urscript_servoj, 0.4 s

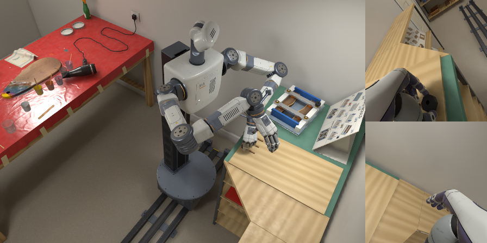R joints 102 30 -75 104 -110 97 -110, 551 -73 1222, 0 0 -100, 100 0 0, 96, tips 15 -12 123, 21 106 124, 4 106 125, -13 107 122, -28 104 102. L joints 53 53 -87 129 39 -49 29, 378 84 871, 0 -1 -100, -56 83 -1, 17, tips 15 -24 124, 15 -68 126, 6 -43 74, -10 -40 66, -21 -39 60. Torso joints 742. Base. Camera 934 -936 2296, -49 46 -74, 68 73 1
servoj([1.7883, 0.5296, -1.3005, 1.8187, -1.9178, 1.6987, -1.9253]) # right
rq_move(0) # right
set_thumb([0.015, -0.012, 0.123]) # right
set_index([0.021, 0.106, 0.124]) # right
set_middle([0.004, 0.106, 0.125]) # right
set_ring([-0.013, 0.107, 0.122]) # right
set_little([-0.028, 0.104, 0.102]) # right
servoj([0.9319, 0.9321, -1.5231, 2.2580, 0.6832, -0.8592, 0.5073]) # left
rq_move(211) # left
set_thumb([0.015, -0.024, 0.124]) # left
set_index([0.015, -0.068, 0.126]) # left
set_middle([0.006, -0.043, 0.074]) # left
set_ring([-0.010, -0.040, 0.066]) # left
set_little([-0.021, -0.039, 0.060]) # left
set_torso([0.742])
set_base([0.000, 0.000, 0.0000])

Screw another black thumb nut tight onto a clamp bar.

servoj([0.9435, 0.9371, -1.5278, 2.2629, 0.6909, -0.8589, 0.5084]) # left
rq_move(254) # left
set_thumb([0.016, -0.033, 0.122]) # left
set_index([0.017, -0.058, 0.123]) # left
set_middle([0.006, -0.043, 0.072]) # left
set_ring([-0.010, -0.040, 0.063]) # left
set_little([-0.021, -0.039, 0.058]) # left
